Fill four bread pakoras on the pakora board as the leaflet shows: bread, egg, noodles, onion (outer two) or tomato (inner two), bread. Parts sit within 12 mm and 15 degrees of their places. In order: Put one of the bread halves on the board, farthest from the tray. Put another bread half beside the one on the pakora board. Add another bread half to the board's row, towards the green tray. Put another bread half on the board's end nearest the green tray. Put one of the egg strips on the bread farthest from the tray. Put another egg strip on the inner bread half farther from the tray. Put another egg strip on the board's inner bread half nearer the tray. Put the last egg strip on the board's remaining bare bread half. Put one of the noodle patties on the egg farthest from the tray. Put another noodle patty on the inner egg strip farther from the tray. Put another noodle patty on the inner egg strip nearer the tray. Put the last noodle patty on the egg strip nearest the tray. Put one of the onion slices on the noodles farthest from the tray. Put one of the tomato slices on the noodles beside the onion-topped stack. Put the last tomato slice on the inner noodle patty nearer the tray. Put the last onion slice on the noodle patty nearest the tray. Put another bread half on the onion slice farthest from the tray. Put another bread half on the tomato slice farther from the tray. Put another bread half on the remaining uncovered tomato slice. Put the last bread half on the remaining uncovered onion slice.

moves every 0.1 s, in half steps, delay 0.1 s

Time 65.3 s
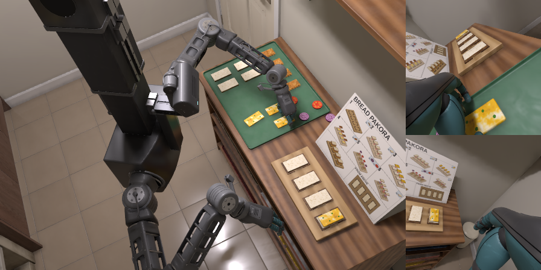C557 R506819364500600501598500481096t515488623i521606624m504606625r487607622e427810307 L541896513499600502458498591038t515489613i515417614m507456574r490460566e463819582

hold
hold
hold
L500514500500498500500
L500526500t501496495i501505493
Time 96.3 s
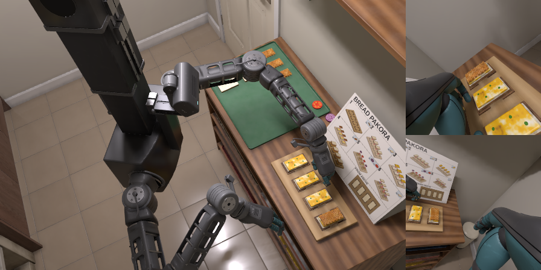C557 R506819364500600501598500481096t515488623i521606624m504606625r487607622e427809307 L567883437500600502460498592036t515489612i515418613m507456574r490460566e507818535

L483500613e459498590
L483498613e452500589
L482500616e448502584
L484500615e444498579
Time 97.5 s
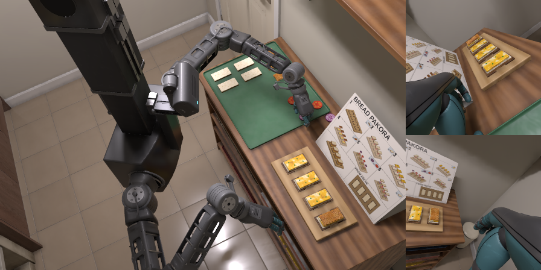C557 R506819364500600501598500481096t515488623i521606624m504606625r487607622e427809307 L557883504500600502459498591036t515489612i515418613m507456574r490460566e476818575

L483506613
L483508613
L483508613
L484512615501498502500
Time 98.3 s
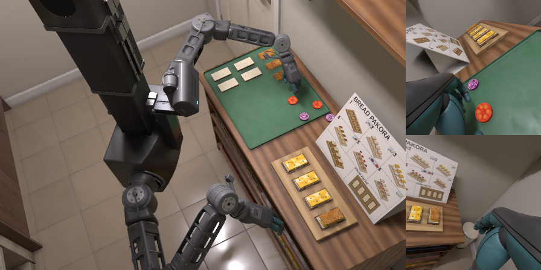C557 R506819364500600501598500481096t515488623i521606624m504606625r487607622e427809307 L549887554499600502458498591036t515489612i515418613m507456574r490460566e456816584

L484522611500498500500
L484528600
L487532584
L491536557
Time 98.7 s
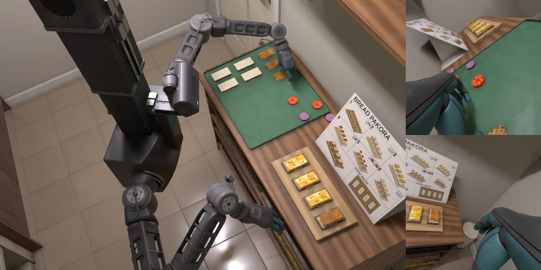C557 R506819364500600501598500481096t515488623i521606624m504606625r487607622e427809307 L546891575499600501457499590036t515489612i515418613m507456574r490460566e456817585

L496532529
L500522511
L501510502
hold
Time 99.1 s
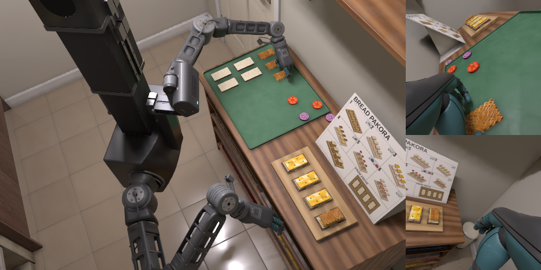C557 R506819364500600500598500481096t515488623i521606624m504606625r487607622e427809307 L545897581499600501458498591036t515489612i515418613m507456574r490460566e457818584

hold
hold
L500514500500498500500
L500526500t501494495i501505494
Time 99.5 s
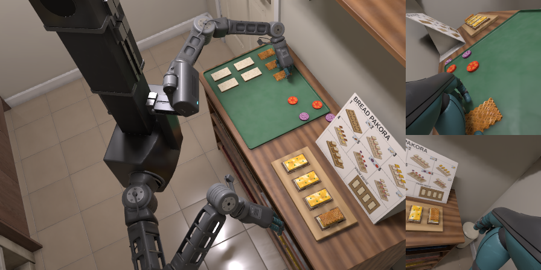C557 R506819364500600500598500481096t515488623i521606624m504606625r487607622e427809307 L545898581499600502457498590036t515489612i515418613m507456574r490460566e457818584

L499530498500498500500
L499522498i501504496
L500516500t500497498i500504499
L500510500i500502500
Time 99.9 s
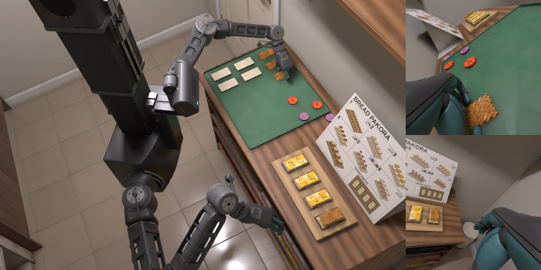C557 R506819364500600500598500481096t515488623i521606624m504606625r487607622e427809307 L545903581499600502456498590027t516482607i516424608m507456574r490460566e459819583

Lt500496499i500504499m500500498r500500498
L500502500m500500497r500500497
Lt500496500i500504499m500500497r500500497
Lm500500497r500500497
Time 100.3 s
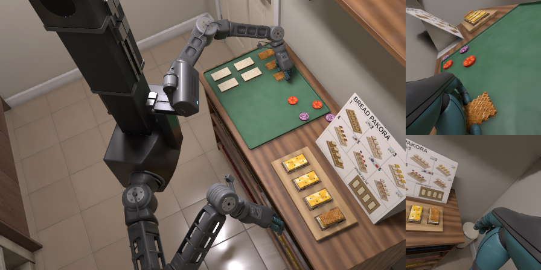C557 R506819364500600500598500481096t515488623i521606624m504606625r487607622e427809307 L545903581499600502456498590025t516481606i516426607m507456571r490460563e459819583

Lm500500497r500500497
L500494500t501496499m500500497r500500497
L500482500m500500497r500499497
L501466487
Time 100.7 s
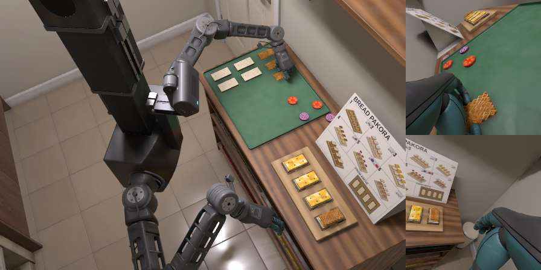C557 R506819364500600500598500481096t515488623i521606624m504606625r487607622e427809307 L545902581499600502456498590024t516480606i516426607m507456568r490460560e459819583

L506452464m500500497
L508452435m500499498r500499499
L510458408
L513468393
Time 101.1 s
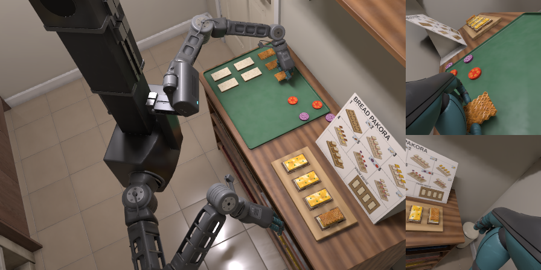C557 R506819364500600501598500481096t515488623i521606624m504606625r487607622e427809307 L546894572499600502456498590024t517480606i516426607m507456565r490458558e456817585

L513474388
L513480386500502500500
L513482386
L513486386
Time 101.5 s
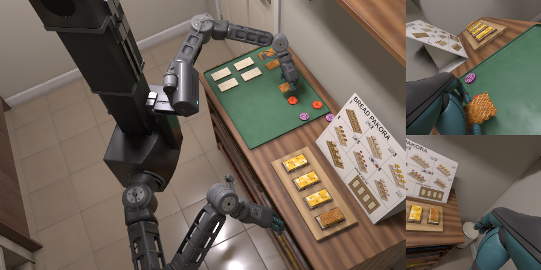C557 R506819364500600500598500481096t515488623i521606624m504606625r487607622e427809307 L548889549499600502457498590024t517480606i516426607m507455565r490458557e456816584

L515488386
L515490386
L512490384498502501500
L512492384e551508476
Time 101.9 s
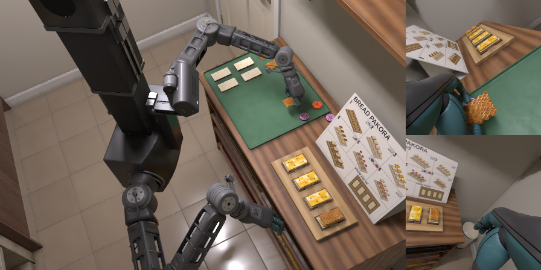C557 R506819364500600500598500481096t515488623i521606624m504606625r487607622e427809307 L551887526499600502457498590024t517480606i516426607m507455565r490458557e462818582

L513492386e552504474
L515494386
L513496386
L512498384500502500500
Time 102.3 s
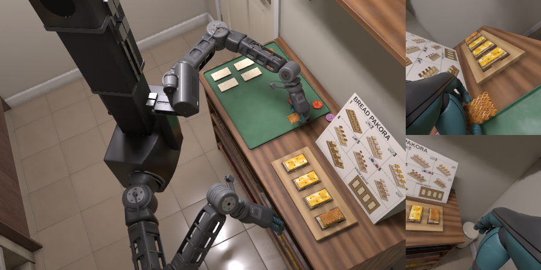C557 R506819364500600500598500481096t515488623i521606624m504606625r487607622e427810307 L554885500499600502458498591024t517480606i516426607m507455565r490458557e476821574

L513498386
L515498386
L515500386
L513500386499502498500e561506434
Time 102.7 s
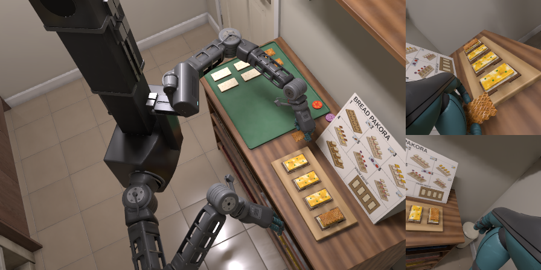C557 R506819364500600500598500481096t515488623i521606624m504606625r487607622e427810307 L557885477499600502458498591024t517480606i516426607m507455565r490458557e489824563

L513502386e559504429
L515502386e557502423
L513504386e553508418
L513504386e549506413
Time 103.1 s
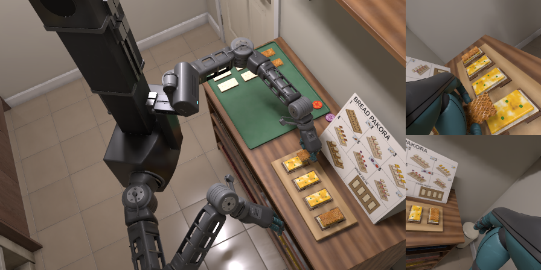C557 R506819364500600500598500481096t515488623i521606624m504606625r487607622e427809307 L560886456499600502459498591024t517480606i516426607m507455565r490458557e498824552

L513508386t499497500i501504499m500500499e546506406
L513510388e539506404
L512510391499502498500e530508405
L511512400
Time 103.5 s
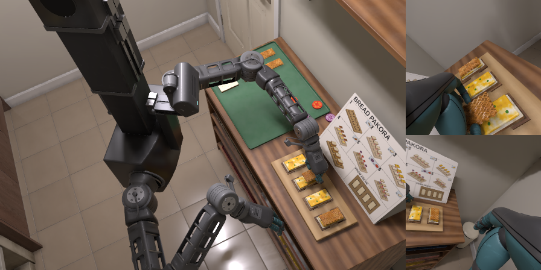C557 R506819364500600500598500481096t515488623i521606624m504606625r487607622e427809307 L562887433499600502459498591025t516480607i517426607m507455564r490458557e507825533

L510516413
L509516433
L506520448
L505522468
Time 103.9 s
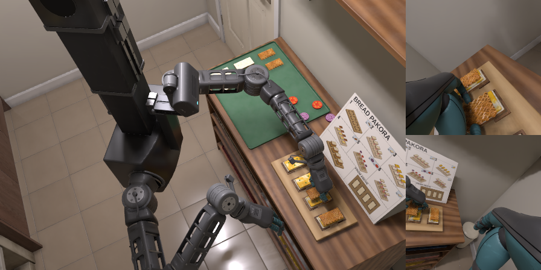C557 R506819364500600500598500481096t515488623i521606624m504606625r487607622e427809307 L564891415500600502460498592025t516480607i517426607m507455564r490458557e511828514

L501522485
L501514497500500500500
hold
hold
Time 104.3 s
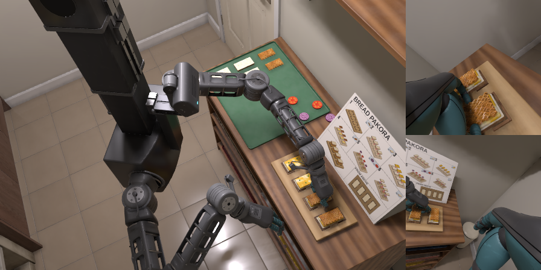C557 R506819364500600500598500481096t515488623i521606624m504606625r487607622e427809307 L564894413499600502460498592025t516480607i517426607m507455564r490458557e511830511

L500500500
hold
Lt501497499i500503499
Lt500499500i500501500
Lt500501500i500499500
Lt499503500i500497500
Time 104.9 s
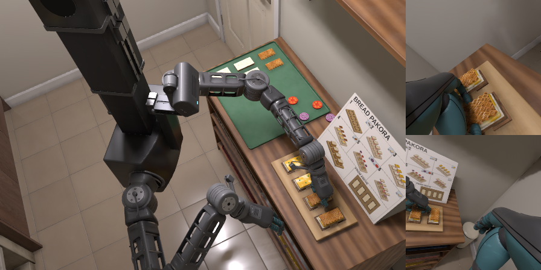C557 R506819364500600500598500481096t515488623i521606624m504606625r487607622e427809307 L564894414499600502460498592025t516480607i517425608m507455564r490458557e511830511

Lt497505502i499495503
Lt499507505i499494506m500501504r500501504
Lt500505504i499496504m500500506r500501505
Lm500500506r500501506
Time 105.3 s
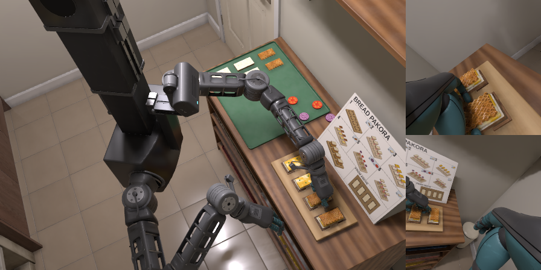C557 R506819364500600500598500481096t515488623i521606624m504606625r487607622e427809307 L564894414499600502460498592034t514487610i516419612m507456566r490459560e511830511

Lm500500506r500501505
L500498500
L500494500
L500482500
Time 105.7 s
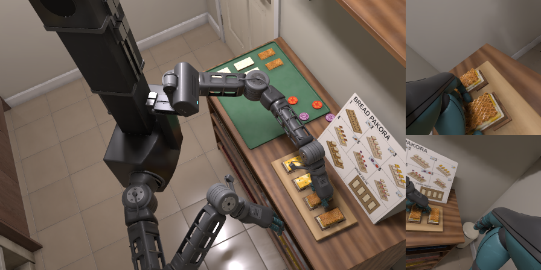C557 R506819364500600500598500481096t515488623i521606624m504606625r487607622e427809307 L564894414499600502460498592036t515488611i515418612m507456573r490460565e511830511

L500470504m500500501
L494462530e501478536
L491462561e496474568
L487472595e488476594
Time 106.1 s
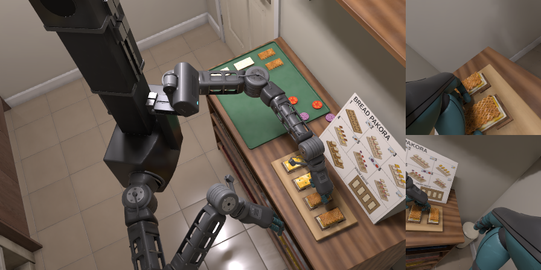C557 R506819364500600500598500481096t515488623i521606624m504606625r487607622e427809307 L564887419500600502460498592036t515488611i515418612m507456574r490460566e511826518

L482480611
L481488618
L483490620
L483494620501498502500
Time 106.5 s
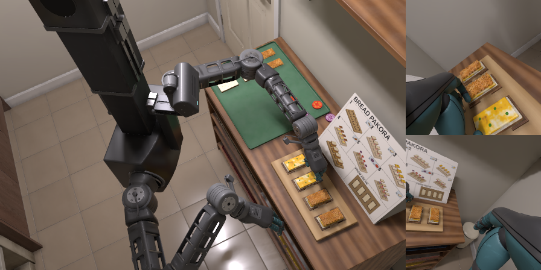C557 R506819364500600501598500481096t515488623i521606624m504606625r487607622e427809307 L560884439500600502460498592036t515488611i515418612m507456574r490460566e507824535

L481494620e451490591
L481496618e445490587
L482496618e439490583
L483500620e435490578
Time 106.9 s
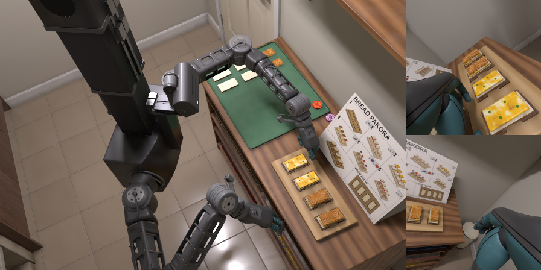C557 R506819364500600501598500481096t515488623i521606624m504606625r487607622e427809307 L556883467500600502459498591036t515488611i515418612m507456574r490460566e493823558

L483498620
L481500620
L482500618
L482502618
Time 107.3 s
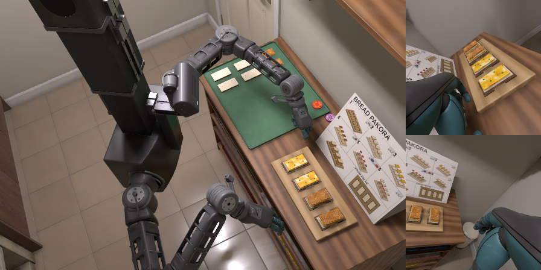C557 R506819364500600501598500481096t515488623i521606624m504606625r487607622e427809307 L553882491500600502459498591036t515488611i515418612m507456574r490460566e479821572

L483502620
L481502620
L483504620500498500500
L482504618
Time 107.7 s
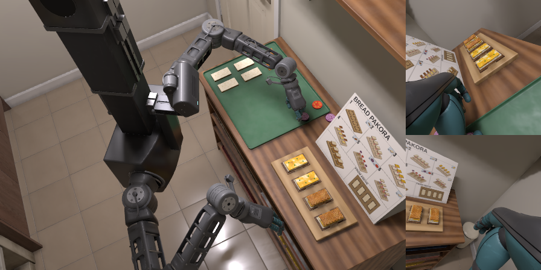C557 R506819364500600501598500481096t515488623i521606624m504606625r487607622e427809307 L549883515500600502459498591036t515488611i515418612m507456574r490460566e465819581

L482506618
L483506620
L483506620
L483508620
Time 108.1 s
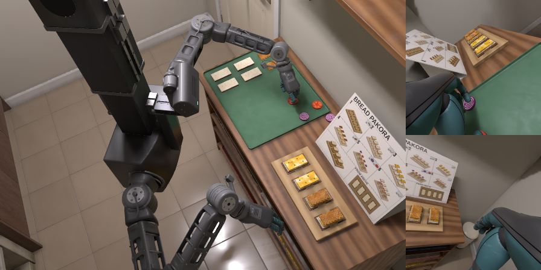C557 R506819364500600501598500481096t515488623i521606624m504606625r487607622e427809307 L545884539500600501458499591036t515488611i515418612m507456574r490460566e454816585

L482510618
L483512620
L482512618503498501500
L482514618
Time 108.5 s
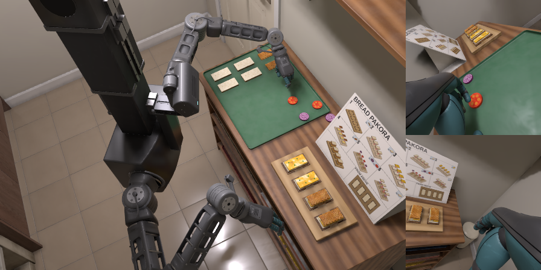C557 R506819364500600501598500481096t515488623i521606624m504606625r487607622e427809307 L542885561500600501458499591036t515488611i515418612m507456574r490460566e450814586

L482516618
L482520618500500500500
L483526613
L485532597
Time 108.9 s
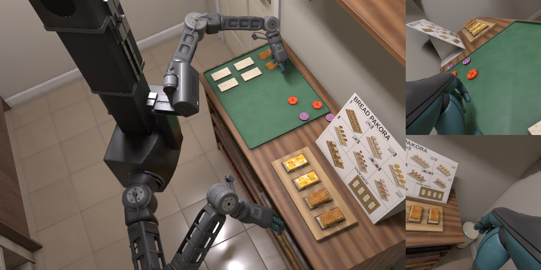C557 R506819364500600501598500481096t515488623i521606624m504606625r487607622e427809307 L538889585499600502458498591036t515488611i515418612m507456574r490460566e449814586

L489534579
L494534547
L498528522
L500518506
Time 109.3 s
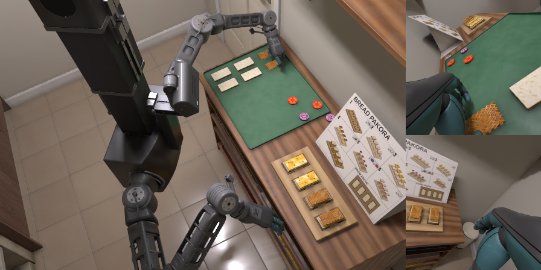C557 R506819364500600500598500481096t515488623i521606624m504606625r487607622e427809307 L536896599499600502458498591036t515488611i515418612m507456574r490460566e455818585

L499508503
hold
hold
hold
L502512499500498500500
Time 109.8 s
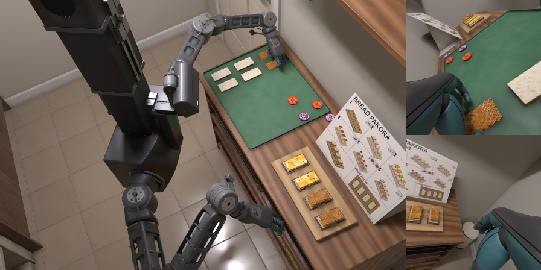C557 R506819364500600500598500481096t515488623i521606624m504606625r487607622e427809307 L536897599499600502458498591036t515488611i515418612m507456574r490460566e456818584

L502524499500496500500t501495495i501505495
L500528500
L500522500t501496496i500504496
L500516500t501495499i500503499
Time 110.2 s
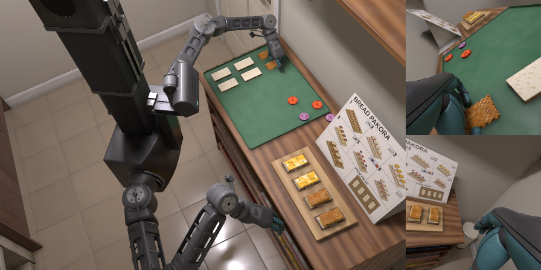C557 R506819364500600500598500481096t515488623i521606624m504606625r487607622e427809307 L536901599499600502456498590029t516483607i516423608m507456574r490460566e457819584

L500510500t500498500
L500506500t500497499i500504499m500500497r500500498
Lr500500497
Lt500497499i500504499m500500497
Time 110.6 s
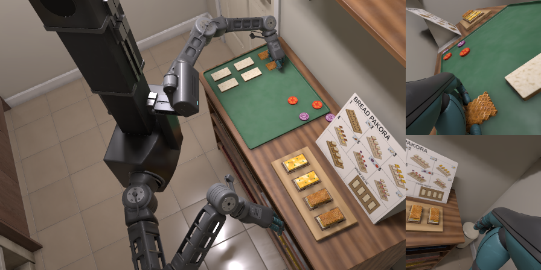C557 R506819364500600500598500481096t515488623i521606624m504606625r487607622e427809307 L537903599499600502456498590025t516481606i516426607m507456572r490460564e457820584

Lt500497500m500500497r500500497
Lm500500497r500500497
L499494498m500500497
L499480498m500500497r500499497
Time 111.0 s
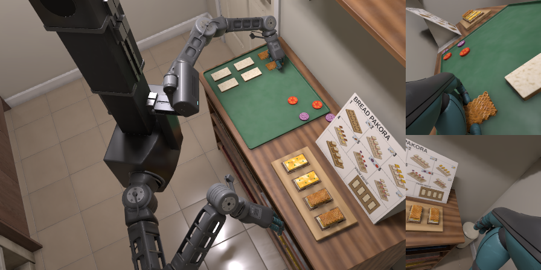C557 R506819364500600500598500481096t515488623i521606624m504606625r487607622e427809307 L536903599499600502456498590024t516480606i516426607m507456568r490460560e457820584

L501462485
L506448459m500500497
L509448428m500499498r500499499
L513458403
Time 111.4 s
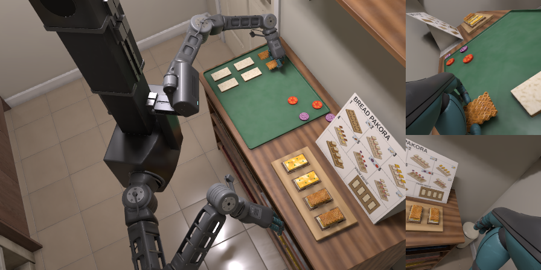C557 R506819364500600501598500481096t515488623i521606624m504606625r487607622e427809307 L537894591499600502456497590024t516480606i516426607m507456565r490459558e452816586

L513468388498502501500
L513474382
L513480382
L513482382
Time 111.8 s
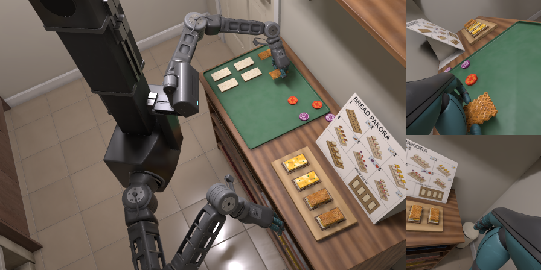C557 R506819364500600500598500481096t515488623i521606624m504606625r487607622e427809307 L540889571499600502457498590025t516480606i516426607m507455565r490458558e449814586

L513486382500502500500
L514488379
L514490379
L514492379497502499500
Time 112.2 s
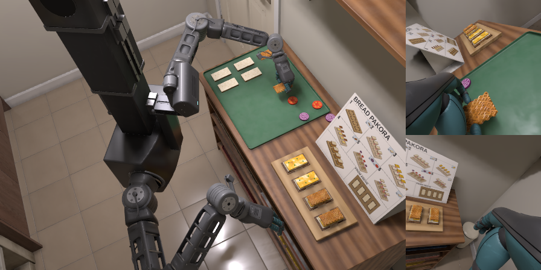C557 R506819364500600500598500481096t515488623i521606624m504606625r487607622e427809307 L543886547499600503458497591025t516480606i516426607m507455565r490458558e451814586

L515492381
L515494381
L515494381
L512496380500502500500e557518476
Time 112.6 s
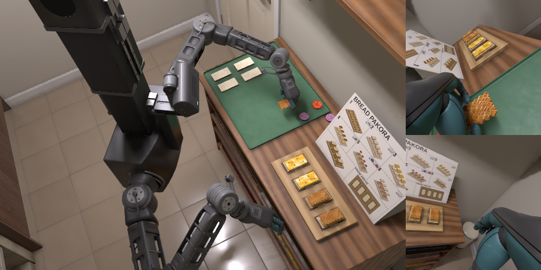C557 R506819364500600500598500481096t515488623i521606624m504606625r487607622e427809307 L546885520499600502458498591025t516480606i516426607m507455565r490458558e461819582

L512498380
L514498379
L515500381
L515500381499502498500
